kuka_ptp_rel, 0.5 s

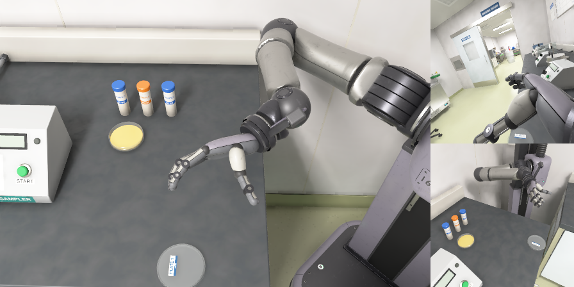R joints 135 94 61 140 32 56 -41, 491 -229 234, 78 53 -32, 59 -79 14, 81, tips 13 -24 95, 18 99 98, 3 101 99, -11 100 96. Torso joints 683. Camera 703 14 747, -43 -47 -77, -73 68 -1

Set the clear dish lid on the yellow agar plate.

PTP_REL {A1 -2.49, A2 -7.00, A3 -2.62, A4 -1.65, A5 -1.75, A6 8.40, A7 -11.54}
SET_thumb({thumb_x 0.2, thumb_y 15.1, thumb_z 6.5})
SET_index({index_x -0.1, index_y -8.9, index_z 3.9})
SET_middle({middle_x 0.0, middle_y -5.5, middle_z 0.8})
